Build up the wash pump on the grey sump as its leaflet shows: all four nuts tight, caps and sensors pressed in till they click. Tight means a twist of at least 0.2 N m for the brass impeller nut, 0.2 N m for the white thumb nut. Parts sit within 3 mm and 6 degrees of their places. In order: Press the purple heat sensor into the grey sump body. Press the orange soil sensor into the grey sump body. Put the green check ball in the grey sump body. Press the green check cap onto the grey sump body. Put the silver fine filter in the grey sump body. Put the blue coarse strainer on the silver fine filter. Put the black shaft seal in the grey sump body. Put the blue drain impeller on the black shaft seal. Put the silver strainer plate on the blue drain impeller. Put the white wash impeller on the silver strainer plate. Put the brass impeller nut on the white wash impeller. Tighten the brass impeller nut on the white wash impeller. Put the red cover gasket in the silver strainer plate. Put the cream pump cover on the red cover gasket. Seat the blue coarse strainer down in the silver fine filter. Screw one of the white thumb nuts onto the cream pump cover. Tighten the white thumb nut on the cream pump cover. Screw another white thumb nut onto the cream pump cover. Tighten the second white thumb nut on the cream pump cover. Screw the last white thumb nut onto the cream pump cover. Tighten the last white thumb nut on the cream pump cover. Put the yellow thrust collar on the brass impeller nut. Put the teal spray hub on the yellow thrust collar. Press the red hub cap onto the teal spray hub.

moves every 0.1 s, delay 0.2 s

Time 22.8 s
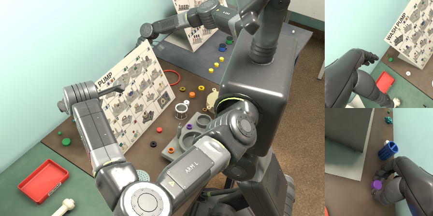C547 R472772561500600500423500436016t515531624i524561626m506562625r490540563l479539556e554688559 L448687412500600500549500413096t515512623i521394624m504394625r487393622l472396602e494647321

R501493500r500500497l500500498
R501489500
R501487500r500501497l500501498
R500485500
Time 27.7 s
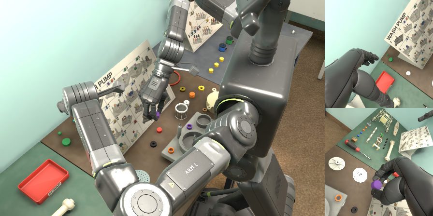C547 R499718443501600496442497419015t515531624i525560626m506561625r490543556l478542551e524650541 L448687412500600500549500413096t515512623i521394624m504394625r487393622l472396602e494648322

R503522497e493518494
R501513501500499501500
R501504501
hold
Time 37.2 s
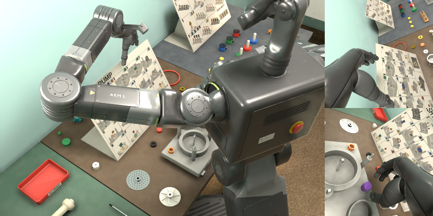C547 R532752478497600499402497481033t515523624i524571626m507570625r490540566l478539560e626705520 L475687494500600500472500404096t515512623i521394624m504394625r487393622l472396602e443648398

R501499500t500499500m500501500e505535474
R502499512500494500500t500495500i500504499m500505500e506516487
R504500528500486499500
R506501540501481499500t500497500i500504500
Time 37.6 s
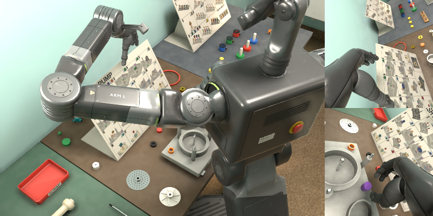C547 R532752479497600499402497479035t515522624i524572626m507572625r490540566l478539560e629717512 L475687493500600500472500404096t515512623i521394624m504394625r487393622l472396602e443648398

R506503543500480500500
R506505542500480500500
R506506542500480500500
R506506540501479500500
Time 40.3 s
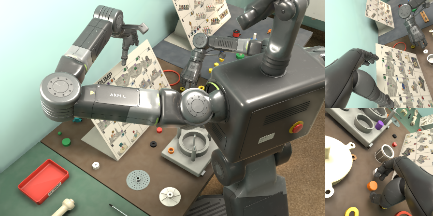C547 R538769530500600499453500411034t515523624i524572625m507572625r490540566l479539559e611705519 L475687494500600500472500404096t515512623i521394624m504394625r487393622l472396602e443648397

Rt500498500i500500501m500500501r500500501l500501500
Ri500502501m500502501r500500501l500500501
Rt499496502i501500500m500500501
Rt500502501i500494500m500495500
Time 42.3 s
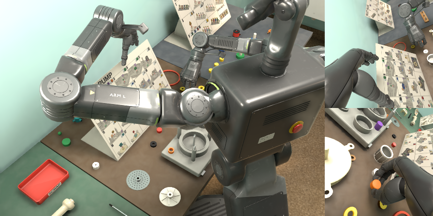C547 R538765531500600500453501412016t515531624i525562626m506560625r490540560l479540554e613703520 L475687494500600500472500404096t515512623i521394624m504394625r487393622l472396602e443648397

hold
R501497499
R500486496r500501499l500501499
R498474490500499500500
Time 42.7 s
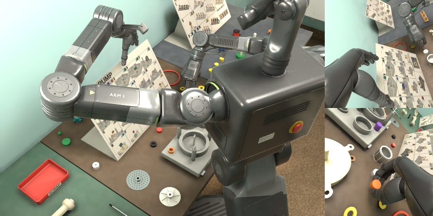C547 R538764530500600500453500412016t515531624i524562626m506560625r490541557l479541552e613702521 L475687494500600500472500404096t515512623i521394624m504394625r487393622l472396602e443648397

R494470476499498500500
R490473462r499501499
R487477453498498499500
R486479450498498499500m500494498r500502499
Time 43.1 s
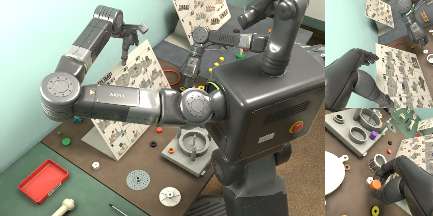C547 R535754522500600500455500411016t515531624i524562626m506560625r490542556l478542551e615700522 L475687494500600500472500404096t515512623i521394624m504394625r487393622l472396602e443648397

R486480449498498500500e490499499
R486481450498498500500t503519494i498487495e488498499
R486481450498497500500t503518494
R486481450498497499500
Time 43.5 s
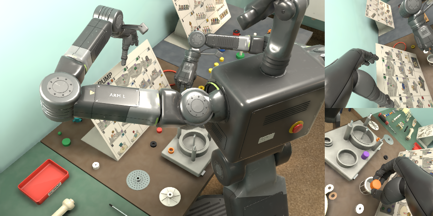C547 R529746501502600498457499410016t515531624i524562626m506560625r490543556l478542551e612700521 L475687494500600500472500404096t515512623i521394624m504394625r487393622l472396602e443647397

R487481451t503519494
R486481449498498500500
R486481449498498500500
R486481449498498499500
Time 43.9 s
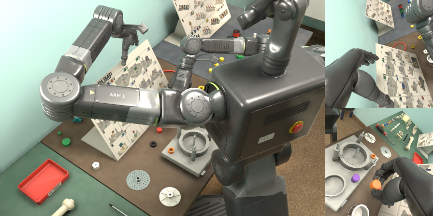C547 R523739481503600496460497408016t515531624i524562626m506560625r490543556l478542551e603700519 L475687494500600500472500404096t515512623i521394624m504394625r487393622l472396602e443647398

R486482451499498499500
R486484449498497500500e468493489
R487495451t503517494m500496498e470493488
R488509455499498500500e474501485
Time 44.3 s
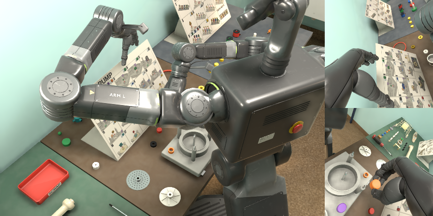C547 R517732460504600494464496407015t515531624i524562626m506559625r490543556l478542551e591699515 L475687494500600500472500404096t515512623i521394624m504394625r487393622l472396602e443647398

R492528468i497486495e484513483
R496541484t503520494i497485495m500495498e496521485
R500543495t503522492i497484494m500494497e503521489
R502539499t504525491i497483494m500493497e504519490
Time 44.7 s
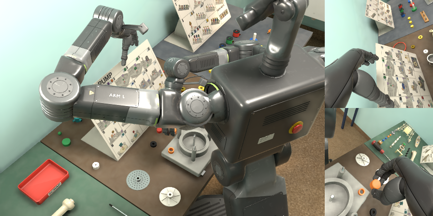C547 R512742447505600493465495406015t515531624i524562626m506559624r490543556l478542551e584702509 L475687493500600500472500404096t515512623i521394624m504394625r487393622l472396602e443647398

R502530500e503514492
R501522500t503517495i497486495m500496499l500500499e502510494
R501513500e500506496
R501504500e499502498
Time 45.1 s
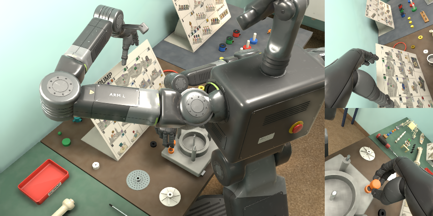C547 R513755447505600493465495406015t514531624i524563626m506559625r490543556l478542551e586708506 L475687494500600500472500404096t515512623i521394624m504394625r487393622l472396602e443647398

hold
hold
R500501499501500500500
R499503499502500500500
R499503499
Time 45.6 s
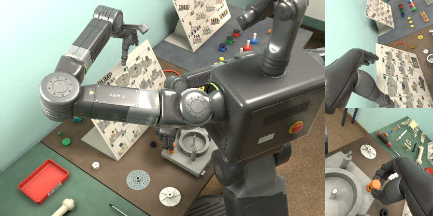C547 R512757447505600493465495406015t515531624i524563626m506559625r490543556l478542550e586709506 L475687494500600500472500404096t515512623i521394624m504394625r487393622l472396602e443647398

R500502499
R501502499
R501503500
R501503500
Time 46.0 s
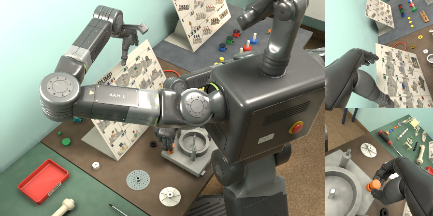C547 R512759446505600495465497406015t515531624i524563626m506559625r490543556l478542550e585709505 L475687494500600500472500404096t515512623i521394624m504394625r487393622l472396602e443647398

R501503500
R501503499
R501503499
R501503500
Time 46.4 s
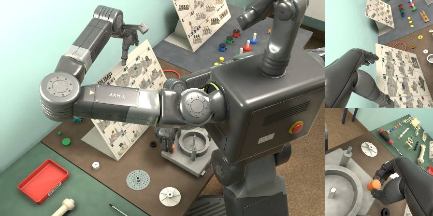C547 R512760447505600495465497406015t515531624i524563626m506559625r490543556l478542550e585710504 L475687494500600500472500404096t515512623i521394624m504394625r487393622l472396602e443647398

R501503500
R502503500
R502504500
R502505500t503520494i498484494
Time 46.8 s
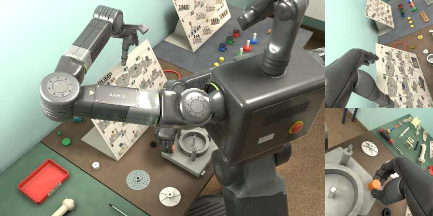C547 R512761446505600494465496406015t515531624i524562626m506559625r490543556l478542550e585710504 L475687494500600500472500404096t515512623i521394624m504394625r487393622l472396602e443647398

R501505500t504522493i498483494m500495498
R501505500t504524491i497482493m500494497
hold
R502505500i496482493m500496498
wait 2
R502502500
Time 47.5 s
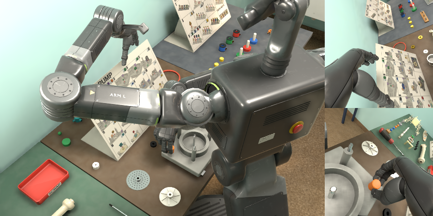C547 R512762446504600494465496406014t515531624i524562625m505558624r490543556l478542550e585711504 L475687494500600500472500404096t515512623i521394624m504394625r487393622l472396602e443647398

R502500500
R502498500
R502496500
Rt503521494i497483494m501497499
R501496500500500501500t503517495i497484494m501498499
Rt503520493i497483493m501496498
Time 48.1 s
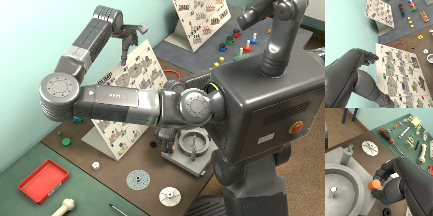C547 R512762447505600495465497406014t515531624i524563626m506559625r490543556l478542550e586711504 L474687494500600500472500404096t515512623i521394624m504394625r487393622l472396602e443647398

Rt503522492i497481493m500494497
Rt503523491
Lr500502500
Ri496481492 Li501500500m501500500r500520501l501508504
Li502500500r501551487l503537506
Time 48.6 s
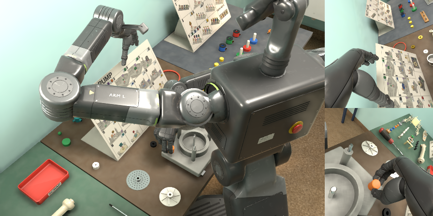C547 R512761447504600495465497406015t515531624i524563626m506559625r490543556l478542550e586711504 L475687494500600500472500404096t515512623i521394624m504394625r487394622l472396602e443647398

Li502500500m502500500r502562457l507561486
Lr502541448l506553460
Lr502514463l504526456
Lr501501487l500503474
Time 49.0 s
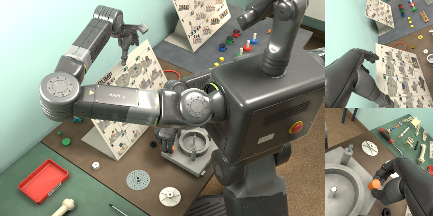C547 R512761447504600495465496406015t514531624i523563626m506559625r490543556l478542550e586711504 L475687494500600500472500404096t515512623i523394624m506394625r489459583l478457589e443647398

Ll500500492
Rt504521493i498482493 Lr500500496l501500495
R501498500t503519494i498483494m500496498
R501499500t502513496i499488496m500497499 Lr500500498l500500498
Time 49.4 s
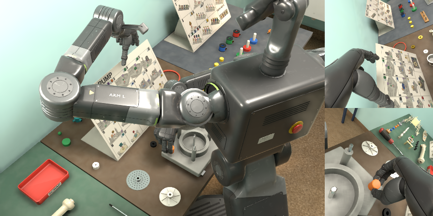C547 R512761447504600495465496406015t515531624i523563626m506559625r490543556l478542550e586711504 L475687494500600500472500404096t515512623i523394624m506394625r490460569l479462562e443647398

Rt501505499i499496499m500499500 Lr500500499l500499499
Rt500500499i499501500m500501500
Rt500499500i499501500m500502500
Rt500499500i499502500m500502500
Rt500498500i499502500m500503500
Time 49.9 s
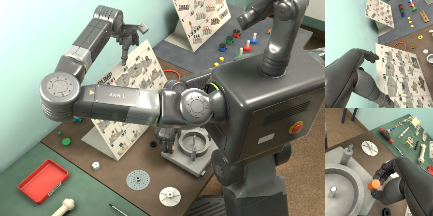C547 R512761447504600495465496406019t515529624i523565626m506560625r490543556l478542550e586711504 L475687494500600500472500404096t515512623i523394624m506394625r490460566l479461560e443647398

Rt500495500i499505500m500508500r500499501l500499501
Rt500494500i500505499m500509500r500499502l500499503
Rt500496500r500498506
Ri501501500r500499504l501499506
R502498499i501500500r500498506l501500504 L501497500t500497501i500506501m500503500
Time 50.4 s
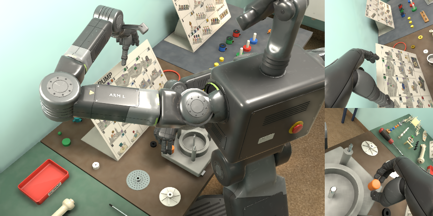C547 R512761447504600495465496406031t514524624i523570625m506569625r490542557l478541552e586711504 L475687494500600500472500404096t515512623i523394624m506394625r490460566l479461560e443647398

R502493499r500499505l500500502 L499485499t500492501i500511501m500508500
R501486500l500500502 L494475498t500488501i501514501m500512500
R501475500t501500500 L477480494t500488500i501512500m500512500
R502465500t501497500i500503500m500503500r500500501 L459496489500499500500t500489500i500511500m500512500
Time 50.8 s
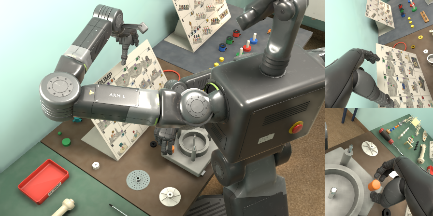C547 R512760446504600495465497406032t514523624i524570625m506570625r490540564l478540557e586710505 L474683493500600500472500404090t515506624i523404626m506399625r490460566l479461560e443646398

R503455503t500491500i500509500m500509500l500500501e495477513 L449508487t500488500i500511500m500512500
R506449507500503500500t500486500i500514500m500514500e499469519 L448514486t500486500i500512500m500512500
R515451518500510500500t500488500i500512500l501499501e515470526 L449516487499499501500t500488500i500512500m500512500
R525459530500517500500 L450516488t500489500i500505500m500511500
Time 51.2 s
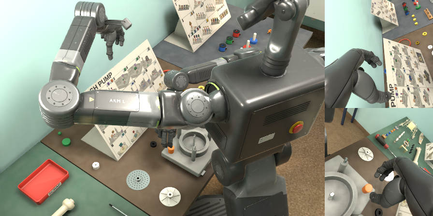C547 R512745447504600495465497406044t515518624i524576625m506576625r490540566l478540559e585701510 L457683489501600501473501404059t515491624i524418626m506415625r490460566l479461560e442652391

R533470539500520500500m500502500 L451516489500499501500t500497500i500504500m500505500
R535478542501521500500 L451515488t500498500m500504500
R535482543501521500500 L449516487500498501500t500501500i500501500m500501500
R535482544501521500500 L448516486t500496499i500503499m500503499l500500499
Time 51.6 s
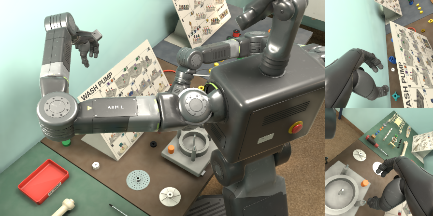C547 R522730460502600495444497417062t515508624i524585625m506585625r491540566l479539559e602694522 L436690485500600500474500403039t515481624i524427626m506427625r490460566l479461560e443656388

R535483543500520499500 L450517487t500498500i500501500m500501500l500501500e499499507
R535483544501521499500 L451520487500499500500t500497500i500502500m500502500e499498509
R536484544501521499500 L455526489t500493499i499504499m500504499r500499498l500500499
R536483543501521500500 L463535490500499501500t500499500i500499500m500499500r500499500l500499500
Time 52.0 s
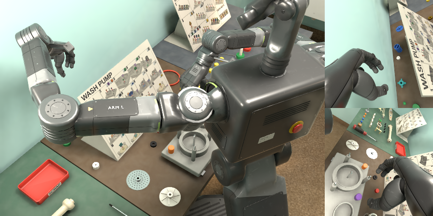C547 R536723478501600495422497437062t515508624i524585625m506585625r491540566l479539559e626689527 L415697479500600500476500403034t515478624i524429625m506429625r490460566l479461559e442656390

R536483543501521500500 L473544493500499501500m500498500r500500501
R535483543501520500500e551480492 L484549495500499501500l500500501
R535483543501521499500e547481489 L493553497
R535483544500521499500e543482486 L496556499t500501500
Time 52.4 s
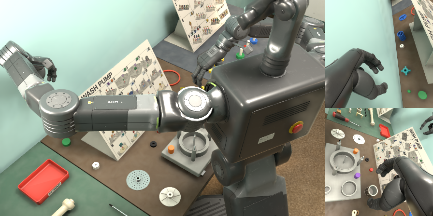C547 R550716496499600497407498463062t515508624i524585625m506585625r491540566l479539559e649683525 L401713476501600500477500403032t515476624i524429625m506429625r490460566l479460559e441660395

R533484544500521499500 L499557501
R534484547501521499500 L499557502
R534483545501521499500 L500555502l501500500
R535483545501521499500 L499554502
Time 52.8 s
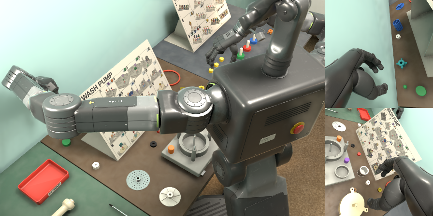C547 R564709513499600498400498492062t515508624i524585625m506585625r491540566l479539559e666677518 L400735475499600501477500403034t515477624i524429625m506428625r490460566l478461560e441666399

R533483544500521499500 L499549502l501501500e503528520
R532485542500520499500 L500540502e504529516
R529486539501518499500 L499533501e505525514
R525488534501516499500 L500526502e505520513
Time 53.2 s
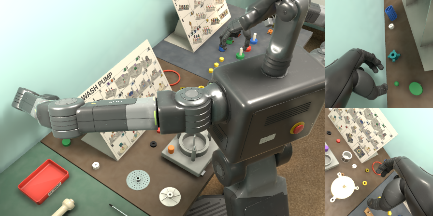C547 R578702531499600498402499522062t515508624i524585625m506585625r491540566l479539559e677672511 L399756475498600501477501403034t515477624i524429625m506428625r490460566l479461560e441676405

R519490526501512499500 L500513502e503513509
R515492520500509499500
R508495511500505499500 L500499502l500499499
R503498504
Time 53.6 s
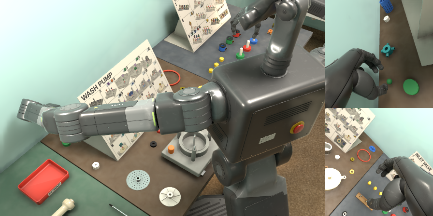C547 R588698544500600500409500541062t515508624i524585625m506585625r491540566l479539559e680669508 L399765475498600501477501403034t515477624i524429625m506428625r490460566l479462560e443682407

hold
hold
hold
Ll500500501
R498500501
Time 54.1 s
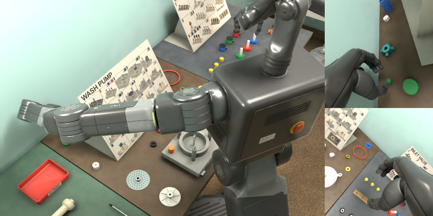C547 R589697546500600499410500544062t515508624i524585625m506585625r491540566l479539559e681669508 L399765475498600501477501403034t515477624i524429625m506428625r490460566l479461559e443682407

hold
hold
hold
L501509501498499497500t500498500i500503500m500502500
L501518500i500501500m500501500
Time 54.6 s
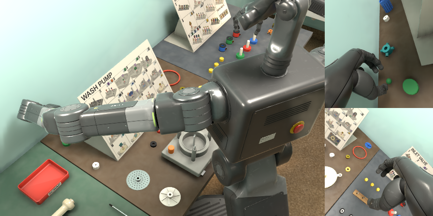C547 R589697546500600499410501544062t515508624i524585625m506585625r491540566l479539559e680669509 L399765475498600501477501403034t515477624i524429625m506428625r490460566l479461560e443682407

L501521500t500494499i500503499m500502499r500500498l500500498e506521514
L501515501499500498500t501490498i499505499m500505499r500500497l500500497
L501509500t501490498r500500497l501500497
Li500504500r500500497l501500497
